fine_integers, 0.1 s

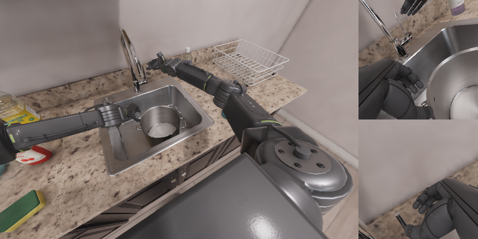R 786 -215 320, 53 76 -38, 82 -58 0, 28, tips 12 19 104, 18 59 105, 4 60 106, -10 60 102, -23 62 92. L 548 -51 218, 6 -25 -97, -93 33 -14, 32, tips 13 -17 105, 18 -61 105, 3 -61 105, -10 -62 102, -23 -64 92. Camera 121 -38 675, 53 -31 -79, -50 -87 0
78575,-21486,31994,-19984,-10358,-13434,2783,1229,1923,10422,1756,5943,10527,352,5989,10557,-1034,6031,10226,-2302,6191,9161,54795,-5096,21828,17258,-24768,3676,3157,1284,-1701,10451,1778,-6115,10495,337,-6121,10474,-1042,-6227,10223,-2285,-6406,9162

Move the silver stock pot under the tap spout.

78563,-21478,31955,-19990,-10357,-13430,2813,1240,1897,10427,1753,5956,10529,355,6001,10562,-1037,6031,10228,-2292,6215,9160,54679,-9400,22298,14699,-26687,4132,3194,1295,-1670,10456,1776,-6133,10497,335,-6062,10470,-1043,-6260,10220,-2275,-6469,9176
